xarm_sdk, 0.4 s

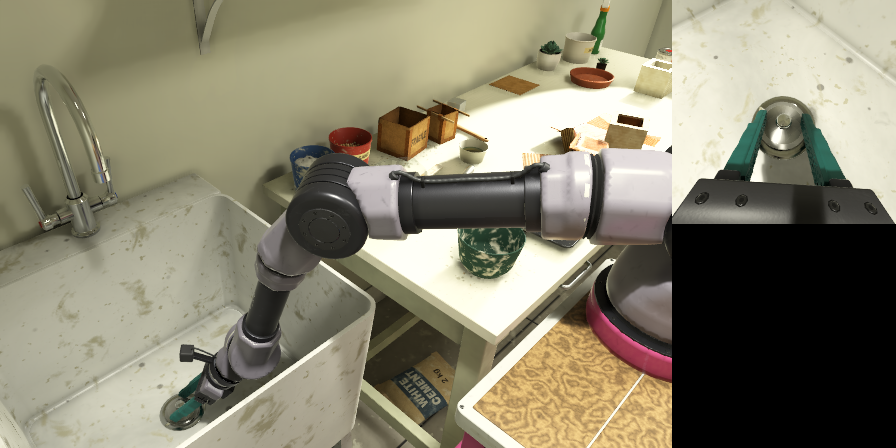R 854 300 23, 49 45 -75, 67 -74 0, 44. Camera 153 536 966, 59 -55 -59, -68 -73 0
arm.set_servo_cartesian([854.0, 300.3, 23.5, -179.7, -41.6, 41.8])
arm.set_gripper_position(468)

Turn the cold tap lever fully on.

arm.set_servo_cartesian([853.6, 298.3, 28.1, -179.7, -41.7, 41.7])
